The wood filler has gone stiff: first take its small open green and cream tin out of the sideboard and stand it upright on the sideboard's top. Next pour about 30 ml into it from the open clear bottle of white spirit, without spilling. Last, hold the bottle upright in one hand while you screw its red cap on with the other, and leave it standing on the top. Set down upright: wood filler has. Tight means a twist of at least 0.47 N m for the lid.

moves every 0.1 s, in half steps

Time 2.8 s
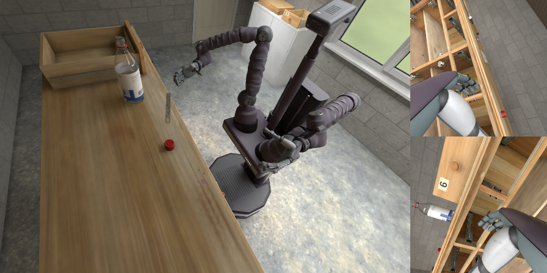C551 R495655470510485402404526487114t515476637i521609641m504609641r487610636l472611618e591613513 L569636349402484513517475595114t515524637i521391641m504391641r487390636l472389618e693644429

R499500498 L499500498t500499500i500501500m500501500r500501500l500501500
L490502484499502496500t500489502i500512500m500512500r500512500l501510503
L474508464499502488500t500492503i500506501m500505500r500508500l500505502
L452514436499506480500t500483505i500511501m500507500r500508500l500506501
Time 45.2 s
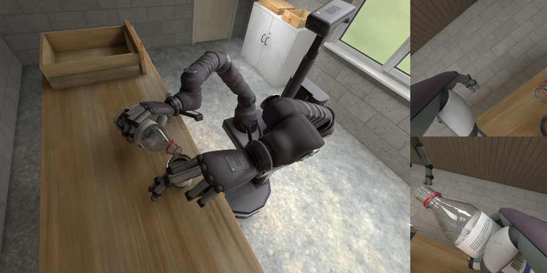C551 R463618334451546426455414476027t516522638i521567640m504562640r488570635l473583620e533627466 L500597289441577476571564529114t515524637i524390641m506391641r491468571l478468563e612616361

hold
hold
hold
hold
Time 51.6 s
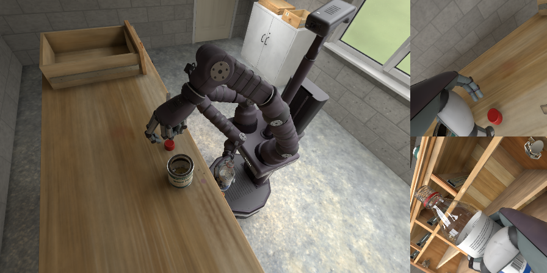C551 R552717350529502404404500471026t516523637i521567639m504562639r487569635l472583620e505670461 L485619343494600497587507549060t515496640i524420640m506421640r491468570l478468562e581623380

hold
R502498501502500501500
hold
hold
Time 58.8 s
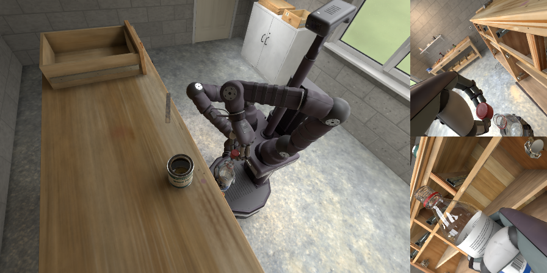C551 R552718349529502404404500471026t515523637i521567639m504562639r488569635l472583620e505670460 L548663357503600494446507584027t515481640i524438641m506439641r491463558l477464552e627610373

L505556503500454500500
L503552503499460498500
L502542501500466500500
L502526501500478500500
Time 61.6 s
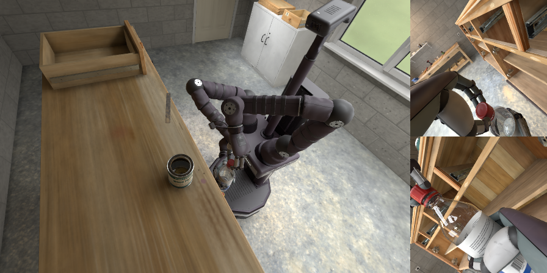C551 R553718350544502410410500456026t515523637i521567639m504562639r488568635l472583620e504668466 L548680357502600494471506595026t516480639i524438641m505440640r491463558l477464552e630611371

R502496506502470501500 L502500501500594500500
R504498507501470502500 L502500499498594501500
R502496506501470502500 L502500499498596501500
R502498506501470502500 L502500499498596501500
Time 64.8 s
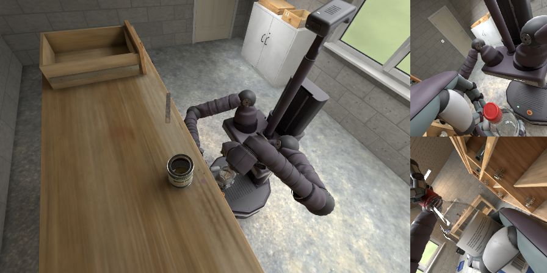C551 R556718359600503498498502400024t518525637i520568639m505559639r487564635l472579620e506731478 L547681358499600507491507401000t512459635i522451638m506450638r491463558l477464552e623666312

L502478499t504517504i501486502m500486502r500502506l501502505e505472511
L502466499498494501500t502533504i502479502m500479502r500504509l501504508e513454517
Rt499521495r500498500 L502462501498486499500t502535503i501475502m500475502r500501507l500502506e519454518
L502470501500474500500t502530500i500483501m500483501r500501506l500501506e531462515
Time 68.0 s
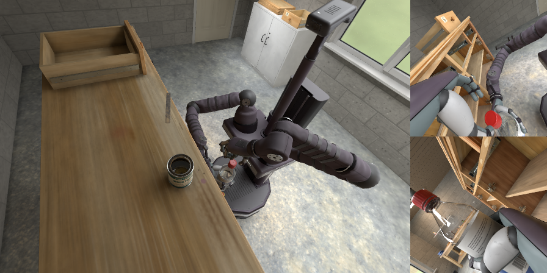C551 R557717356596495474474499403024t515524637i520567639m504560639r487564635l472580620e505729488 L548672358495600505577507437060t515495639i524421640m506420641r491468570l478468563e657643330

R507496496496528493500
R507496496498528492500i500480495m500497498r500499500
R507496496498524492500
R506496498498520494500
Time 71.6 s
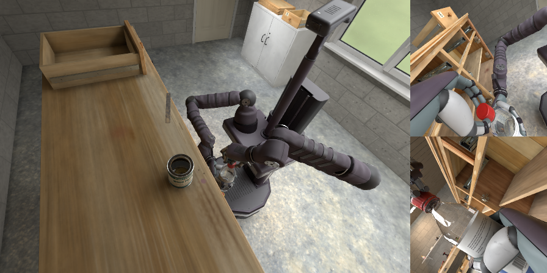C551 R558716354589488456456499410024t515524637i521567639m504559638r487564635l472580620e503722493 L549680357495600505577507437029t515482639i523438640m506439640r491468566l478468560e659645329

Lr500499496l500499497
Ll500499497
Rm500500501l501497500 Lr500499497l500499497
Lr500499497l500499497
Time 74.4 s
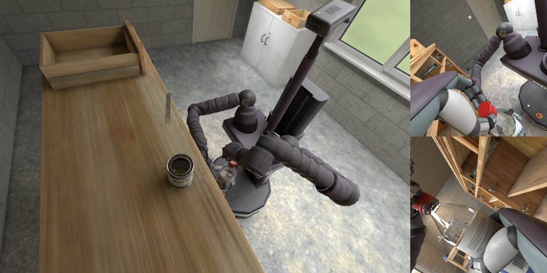C551 R558717356596489476475498403023t515524637i521566639m504558639r487564635l472580620e507734488 L549680357498600507533507406028t528481639i524435641m505442639r491464557l477465552e641655318

R501496502 Lt494510500i500490499m500486500r500501503l500501502
Lt491514500i500487499m501481500r500503507l501502505
R501496504500498500500 Lt492509501i500491500m501484501r500504508l501502505
Lt494502500i500497500m501494501r500501507l500501506
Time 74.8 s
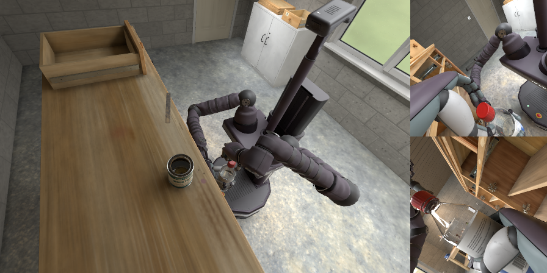C551 R558716356596488477476499403023t516524637i521566639m504558638r487564635l472579620e508735487 L549680358499600507532507406057t518494640i524423641m506422640r491468565l478467557e641655318

L502494501498496501500r500500505l500502505
Rt504522495i499481495m500501500l500498500 L503486503498488501500t498499500m500502500r500500504l500501504
L503476503500478500500
R502496501501500502500 L501466504500468500500
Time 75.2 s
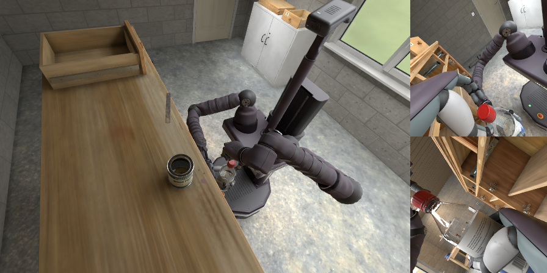C551 R558716356597488477477499403024t516524637i521567639m504559639r487563635l472579620e508735487 L549677357498600507540507408055t516493640i524423641m506423640r491468570l478468562e643653319

Rt503522495m500498499r500499500 L504462499500460500500e540474525
L508460492501458502500
L519466472506460507500
L536472447509462512500
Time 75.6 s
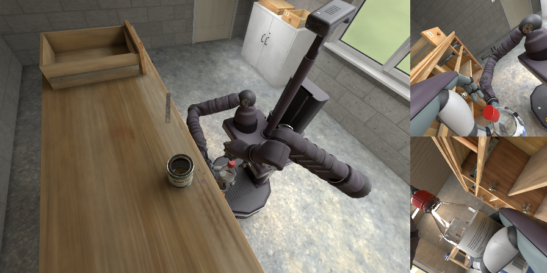C551 R558716356597488477477499403023t516524637i521566639m504558638r487563635l472579620e507735487 L550671355494600508560510421055t516493640i524423641m506423640r491468570l478468562e651650323

R499484502501504502500 L550478423513464517500
R496458501501510502500 L557480410514466521500e595560506
R490426501500516500500 L558482408514466521500e589566507
R485396498500522500500 L560484407516466521500
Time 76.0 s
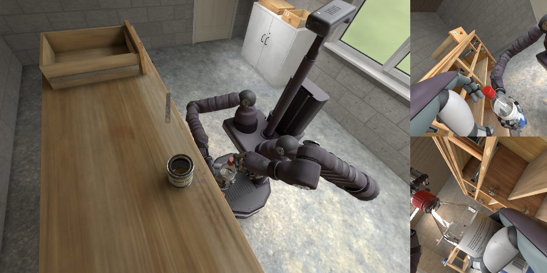C551 R557709356595488471471499404023t516524637i521566639m504558638r487563635l472579620e505729488 L559668339480597514573524436055t516493640i524423641m506423640r491468570l478468562e667659325

R481376499500526500500t502522496r500498500 L560484407516466521500
R481366499500530500500 L560482407516466521500
R481366499501530498500 L560484407514466521500
R479366499501530498500 L560484407514468521500e558552524
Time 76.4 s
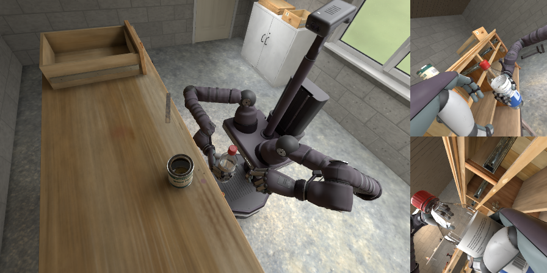C551 R553687354588487455455501411024t516523638i521566639m504558638r487563635l472579620e499701493 L568665323465592517580539455055t516493640i524423641m506423640r491468570l478468562e680668329

R479366499500526500500 L555486413513470519500e547548521
R477366500500526500500 L546486426511474518500e535540515
R477364500500524500500 L534490450507480512500
R476364502500522500500 L520492474
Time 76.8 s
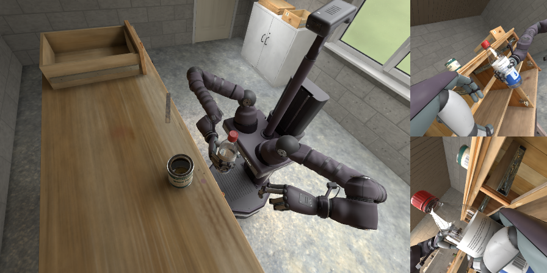C551 R548664353580487442442501419024t516523638i521566639m504558638r487563635l472579620e503670496 L575663311453587517581550470055t516493640i524423641m506423640r491468570l478468562e687675332

R478364502500520500500
R476366502500518500500
R476364502500518500500
R476364502501518502500
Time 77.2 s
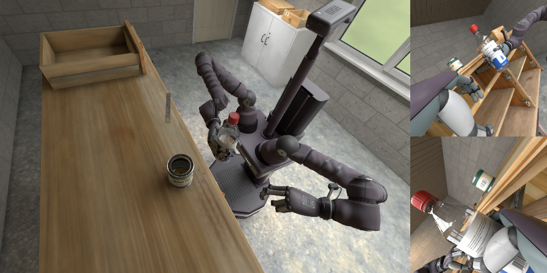C551 R543641352573487433433502426024t516523638i521566639m504558638r487563635l472579620e514648500 L576663310453587517582550471055t516493640i524423641m506423640r491468570l478468562e688676332

R476366502501518502500 L501498504500500500500
R476366504499516502500t501523495m501500500
R476366504498516501500
R472368503500518500500
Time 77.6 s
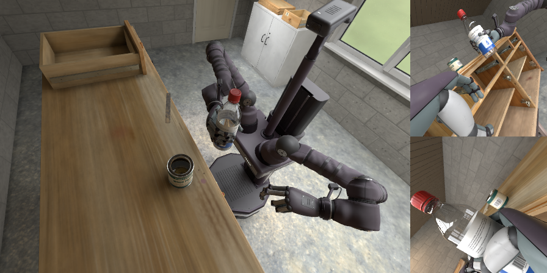C551 R538619352567487427426501433024t515523637i521566639m505559638r487563635l472579620e528632501 L576663310453587517582550471055t516493640i524423641m506423640r491468570l478468562e688676332

R463382500500518500500
R449402495501516502500
R427434490500514500500
R403464485500512500500
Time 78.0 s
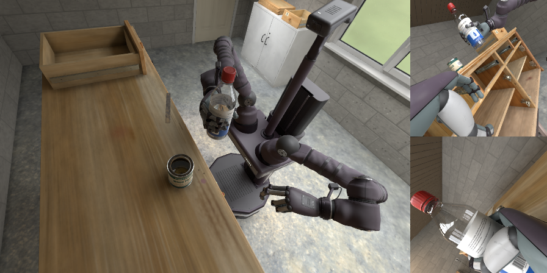C551 R528604350560487421420501440024t515523637i521566639m505559638r487563635l472579620e538624498 L576663310453587517582550471055t516493640i524423641m506423640r491468570l478468562e688676332

R387488478500512500500
R377500475501512502500
R375506473501512502500
R375508473500510500500
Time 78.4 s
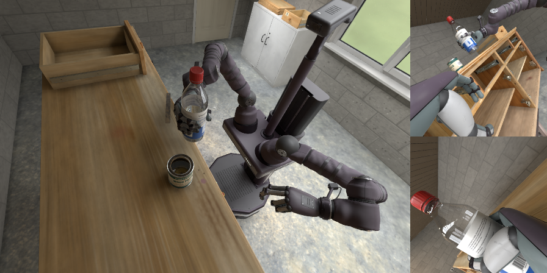C551 R507604344554487417417501445024t515523637i521566639m505559638r487563635l472580620e531628491 L576663310453587517582550471055t516493640i524423641m506423640r491468570l478468562e688676332

R382508476500510500500e449542449
R399508479500508500500
R428504486501508502500
hold
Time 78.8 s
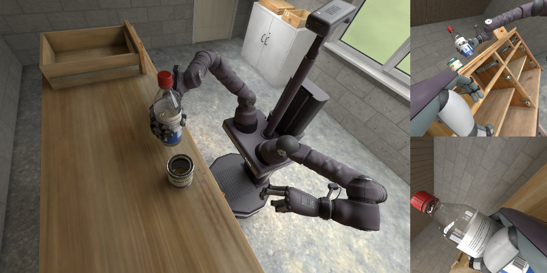C551 R490605340551487415414501449024t515523637i521566639m505559638r487563635l472580620e523635483 L575663310453587517582550471055t516493640i524423641m506423640r491468570l478468562e688676332

R488496501
Rt503523495m499499500l501497500
R501496504500500500500
hold
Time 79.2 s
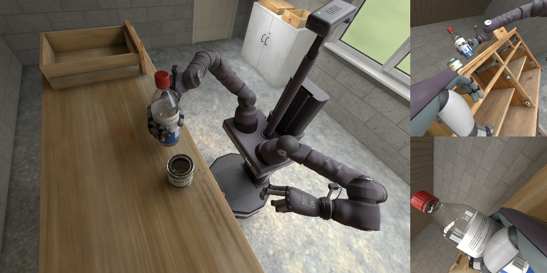C551 R489605340550487415414501449024t515524637i521566639m504559639r487563635l472579620e523635482 L576663310453587517582550471055t516493640i524423641m506423640r491468570l478468562e688676332

hold
hold
hold
R504496507
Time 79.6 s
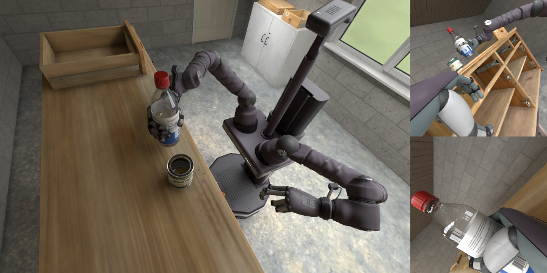C551 R489606340550487415414501449024t515524637i521566639m504559639r487563635l472579620e522635482 L576663310453587517582550471055t516493640i524423641m506423640r491468570l478468562e688676332

L499498504
R504494507
hold
hold
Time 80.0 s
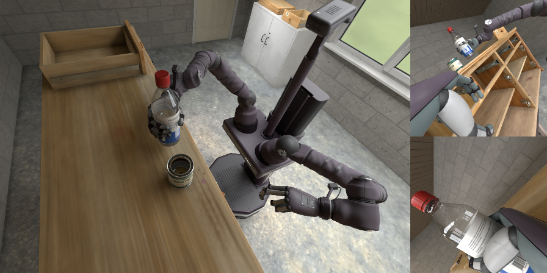C551 R489605340550487415414501449024t515524637i521566639m504559639r487563635l472579620e523635483 L575663310453587517582550471055t516493640i524423641m506423640r491468570l478468562e688676332

hold
R505504505502500501500
R508510506503500503500
R512516505505500505500
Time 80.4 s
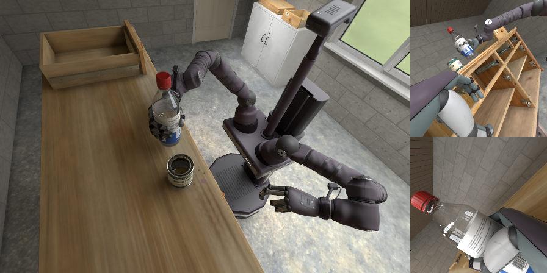C551 R490607340550488414414501449024t515524637i521566639m504559639r487563635l472579620e523635483 L575663310453587517582550471055t516493640i524423641m506423640r491468570l478468562e688676332

R512516505
R509514504503500503500
R505514505
R503512505
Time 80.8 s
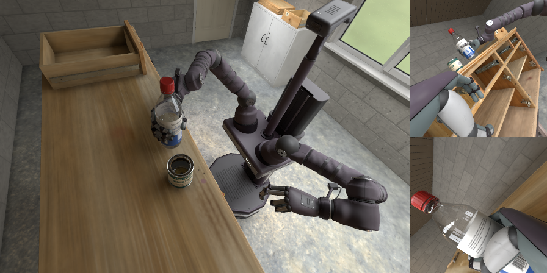C551 R491610341550490414414500449024t515524637i521566639m504559639r487563635l472579620e523634484 L575663310453587517582550471055t516493640i524423641m506423640r491468570l478468562e688676332

R501510504
R501508504
R501506504
hold
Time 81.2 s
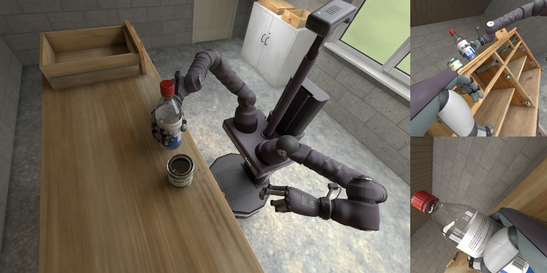C551 R491612341551490414414500449024t515524637i521566639m504559639r487563635l472579620e523635485 L575663310453587517582550471055t516493640i524423641m506423640r491468570l478468562e688676332

hold
hold
hold
hold
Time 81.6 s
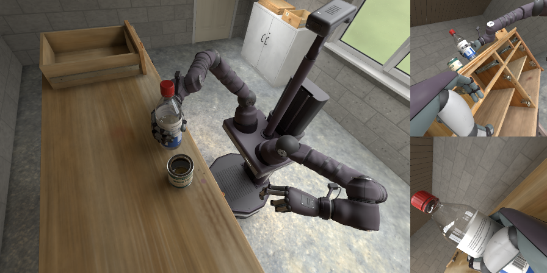C551 R491612341551490414414500449024t516524637i521566639m504559639r487563635l472579620e522635485 L575663310453587517582550471055t516493640i524423641m506423640r491468570l478468562e688676332

R501498502
hold
Rr501497499
hold
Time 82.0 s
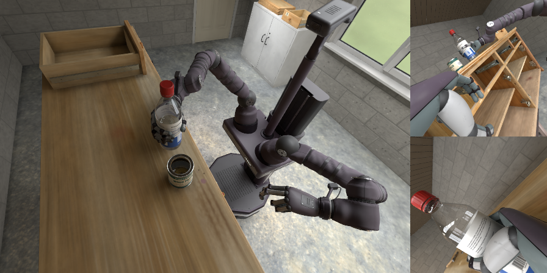C551 R491612340551490414414500449024t516523637i521566639m504558639r488563635l473579620e522635485 L575663310453587517582550471055t516493640i524423641m506423640r491468570l478468562e688676332

hold
R503500503t501512498i500490498r500499500l500499500
Rt499500500i500499500r499500500l499500500
Rt500498500i500502500m500502500r500502500l500502500
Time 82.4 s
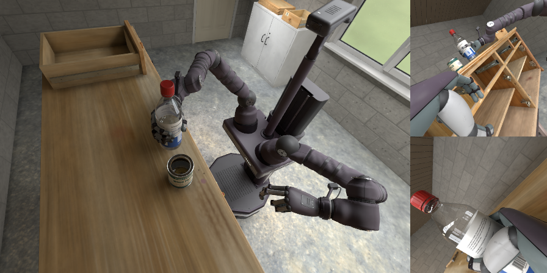C551 R491612340551490414414500449028t516520638i521568640m504558639r487563635l472580620e522635485 L575663310453587517582550471055t516493640i524423641m506423640r491468570l478468562e688676332

R501500504t500497500i500503500m500505500r500505500l500504500
Rt500491501i500510500m500515501r500514500l501510500
Rt500480501i500524500m500524501r500519501l500523499
Rt500463500i500536499m500528502r500526501l500527498
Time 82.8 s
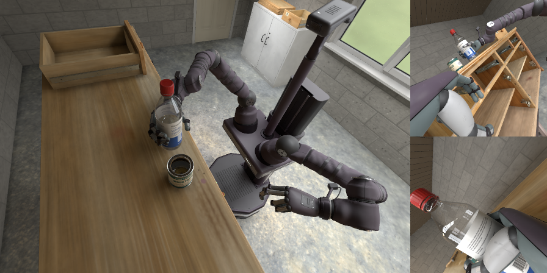C551 R491612340551490414414500449066t516503639i521588640m504580640r487581636l472600620e522635485 L575663310453587517582550471055t516493640i524423641m506423640r491468570l478468562e688676332

Rt500466498i500526500m500531501r500532500l500515499
Rt499480498i500514500m500524500r500522500
Rr500513499l500499501
Rm500505500l500501499
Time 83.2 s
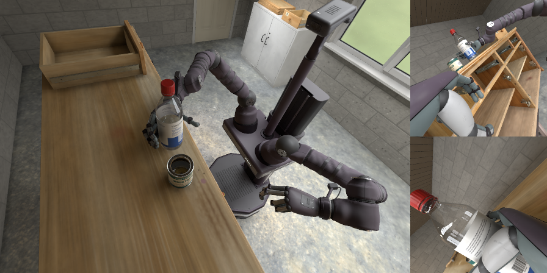C551 R491612340551490414414500449114t515476637i521609640m504608640r487609636l472610619e522635485 L575663310453587517582550471055t516493640i524423641m506423640r491468570l478468562e688676332

hold
R500496508l500502499
R497494519
R491494529l500504498
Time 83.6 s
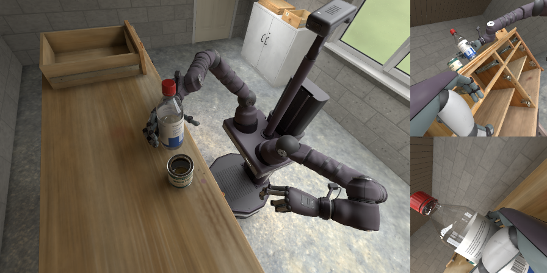C551 R491612342551490414414500449114t515476637i521609640m503609641r487610636l472611618e522635485 L575663310453587517582550471055t516493640i524423641m506423640r491468570l478468562e688676332

R488494534l500501499
R481490546
R470484568502500501500
R458476592505500503500l500499501
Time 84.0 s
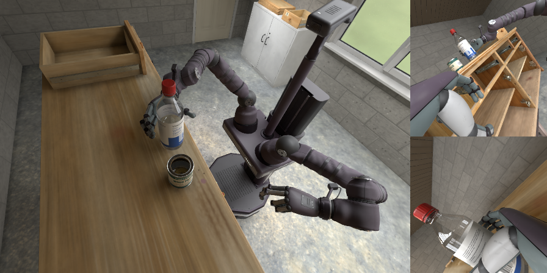C551 R487611350550491414414500449114t515476637i521609640m503609641r487610636l472611618e522637491 L575663310453587517582550471055t516493640i524423641m506423640r491468570l478468562e688676332

R453472610505500505500l500498502
R451468619505500505500l500500501
R449470621505498505500
R458474600505498505500e496522549
